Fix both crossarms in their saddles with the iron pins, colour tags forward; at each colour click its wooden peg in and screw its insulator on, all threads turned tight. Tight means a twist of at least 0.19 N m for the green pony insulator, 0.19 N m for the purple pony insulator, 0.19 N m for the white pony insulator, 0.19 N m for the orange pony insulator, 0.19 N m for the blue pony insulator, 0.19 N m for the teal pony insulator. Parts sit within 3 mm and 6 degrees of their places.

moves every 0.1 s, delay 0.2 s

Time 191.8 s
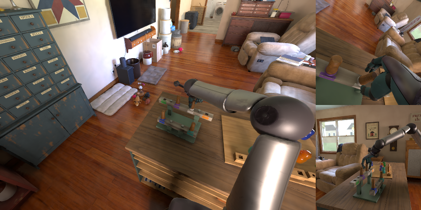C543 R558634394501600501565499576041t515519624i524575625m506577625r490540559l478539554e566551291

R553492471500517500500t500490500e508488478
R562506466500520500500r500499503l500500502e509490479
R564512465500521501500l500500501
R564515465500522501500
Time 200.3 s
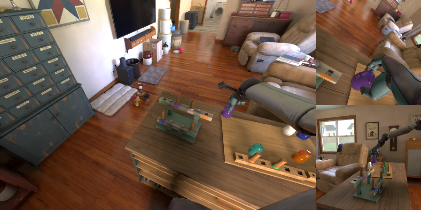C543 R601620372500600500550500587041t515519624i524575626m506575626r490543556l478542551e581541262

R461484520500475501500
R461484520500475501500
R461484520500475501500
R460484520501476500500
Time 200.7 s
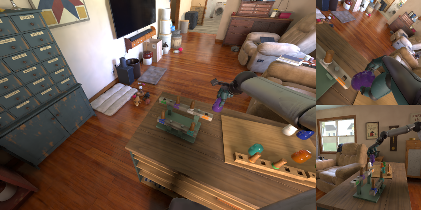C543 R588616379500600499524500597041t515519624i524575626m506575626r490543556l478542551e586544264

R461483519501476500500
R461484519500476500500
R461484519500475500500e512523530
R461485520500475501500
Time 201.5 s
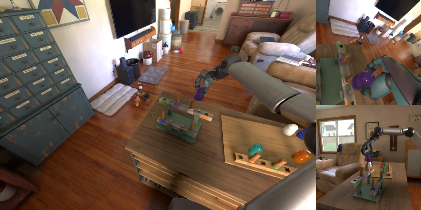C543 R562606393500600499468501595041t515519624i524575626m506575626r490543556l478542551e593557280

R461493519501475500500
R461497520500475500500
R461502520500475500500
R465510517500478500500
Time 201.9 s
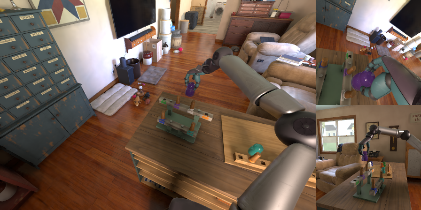C543 R549604400500600500443500582041t515519624i524575626m506575626r490543556l478542551e590564293

R472520513500483500500
R482522508500489501500e490523520
R491515503
hold
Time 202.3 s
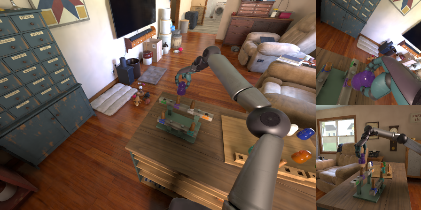C543 R538608406501600500425501566041t515519624i524575626m506575626r490543556l478542551e582573305

R499500498501499500500
R500498498
hold
R501499499
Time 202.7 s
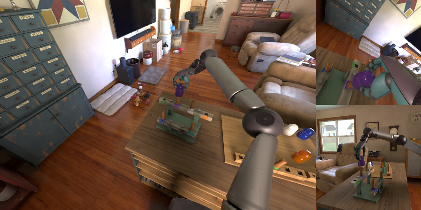C543 R537611407500600500423500564041t515519624i524575626m506575626r490543556l478542551e582577308

R500505498501500500500
R500512498502500499500
R500517498
R501518499
R501518499
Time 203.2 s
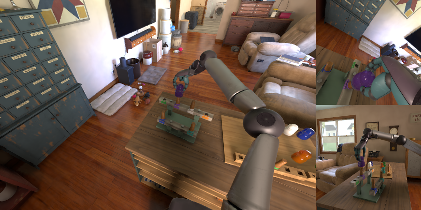C543 R537613407500600501423500564041t515519624i524575626m506575626r490543556l478542551e583577307

R501518498
R500515498
R500512498
R501507499
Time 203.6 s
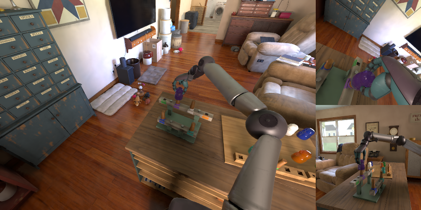C543 R537619407501600502423500564041t515519624i524575626m506575626r490543556l478542551e585578307

hold
hold
hold
Rt503528493i498486497m500485495
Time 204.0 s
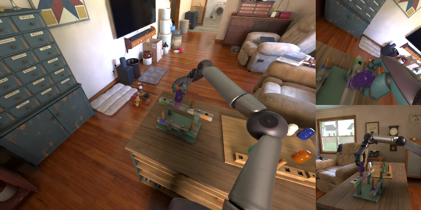C543 R537623407501600502423500564041t515519624i524575626m506575626r490543556l478542551e586579307

hold
R501498498
hold
hold
R501498498
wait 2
R501499498500515501500
R501499498501531501500t503526493i498487497m499486495e501474484
R501499498501547501500
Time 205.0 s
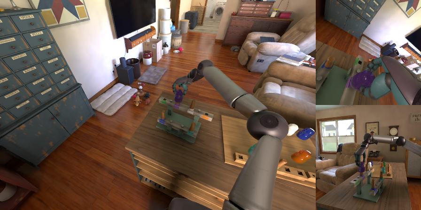C543 R537623407501600502423500564041t516519625i524574626m507575625r490543556l478542551e586579307

R500499498501556501500m499487495
R500500498501561501500t503528492m500486495
R500500499501563501500t503529492i498486497
R501499499501565501500t503530491m500485495e433470495
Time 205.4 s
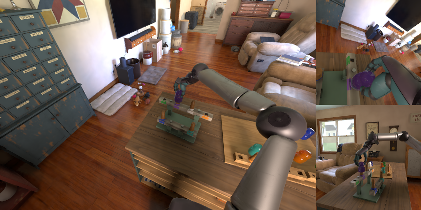C543 R537623407501600501464499593041t516519624i523574625m506574625r490543556l478542551e583568300

R502499499501568501500t503531491i498485497
R502499500502572500500
R501499500502574500500e437521529
R500499499501570499500t501517497i499492499m500492498
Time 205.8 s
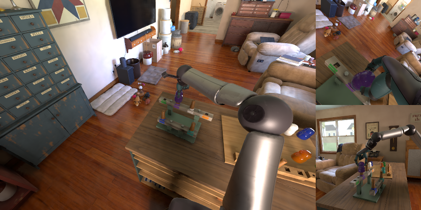C543 R537623407500600500537500593041t516519624i523574625m507574625r490543556l478542551e563555298

R501499499501562499500t500502500i500499500m500499500
R500499498500541499500t500498500i500502500m500502500
R500500497500509499500t501497500i500504500m500504500
R500500497500476499500t501498500i500504500
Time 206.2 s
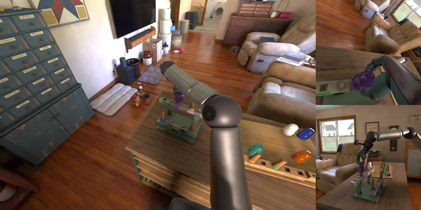C543 R538623407500600502591499542043t515517625i524575626m507575625r490543556l478542551e545563307

R501499497500451499500i500502500e538464471
R500499497499436499500
R499499497499429498500
R498499497500428499500e563489478
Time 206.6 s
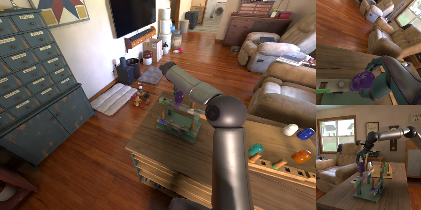C543 R538623407501600501578499563050t516514625i524578626m507578625r490543556l478542551e546561305

R498499497500430499500t500499500r500500501
R499498498500433500500t499500500r500499502l500499501
R500497499501434500500
R501497500501435501500t499504500i500496500m500496500r500498510l501498508e559554519
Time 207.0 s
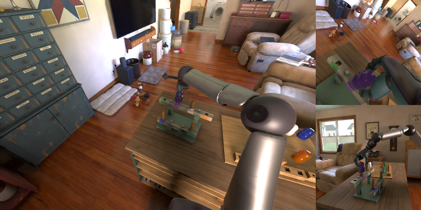C543 R537624407502600500509500600050t516514625i523579626m507579625r490543556l478542551e565555297

R502497500501440501500t500506500i500495500m500499500l501498508
R503497500501447501500i500495500
R502498499501473501500t500501500i500499500m500499500
R501499498501505501500t500513497i499492498m499492498r500500499l500500499e503499498
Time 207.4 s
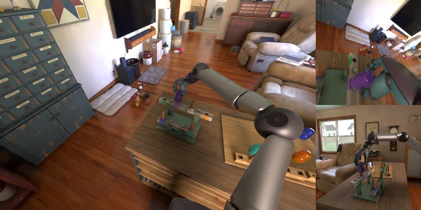C543 R537623407502600501442500582045t515516625i524576626m507577625r490540565l479539559e584569301

R500499498500534501500t501530491i499484496m499484495r500500497l500500498
R500500498500551501500t504544483i498476493m499479492l501500497
R500500498501560501500r500500497
R501499498501563501500t506543483i497475493m499479492r500500497l501501497
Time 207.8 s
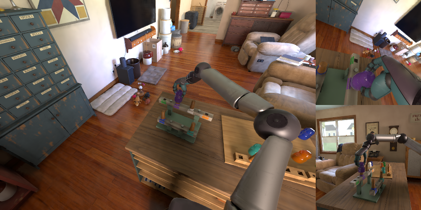C543 R537624407502600501446500584041t514519624i524575625m506575625r490541564l479539558e586572302

R501499499502565501500t507540485i497476494m499480493e434466492
R502499499502568501500t507537487i497478494m500481494r500500497l500500498
R502499499502571501500t506533489i498481495m500483495r500500497l500500498
R502499500502573500500t505530491i498483496m500485496l500500498
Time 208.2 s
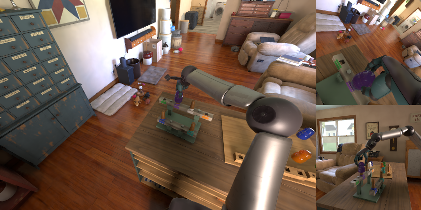C543 R537624407501600500514499599040t513520624i524575625m505574624r490540561l479540555e569556297

R501499500501572500500t503519496i499489498m500491498
R501499499501564499500t500505500i499498500m500498500r500500501l500500501e450545538
R500499498501547499500t500499500i500502500m500502500
R500499497501515499500t500498500i500504500m500504500
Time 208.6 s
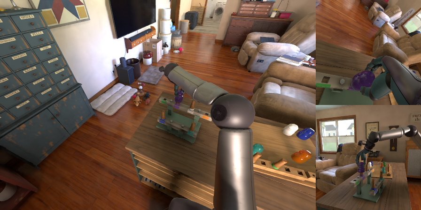C543 R537624407500600501581500559041t515518624i524575625m506574625r490540559l479540553e549559303

R500499497500483499500t501497500i500506500m500505500r500500501
R501499497499455499500i500504500
R501499498499438499500i499500500m500499500
R500499498499430499500t500500499i500498500e556471469
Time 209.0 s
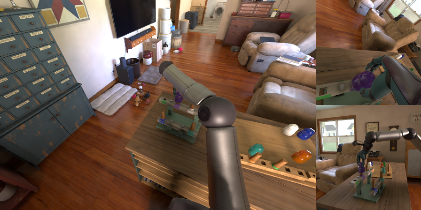C543 R537624407501600502589498547050t514514624i524579625m506579625r491540560l479540554e543565308

R499499497500428499500
R499499497500430499500t500499500r500500501l500500502e568502487
R499498498501432499500t500499500m500501500r500500502l500500503
R500497499501434500500t500500501r500500503
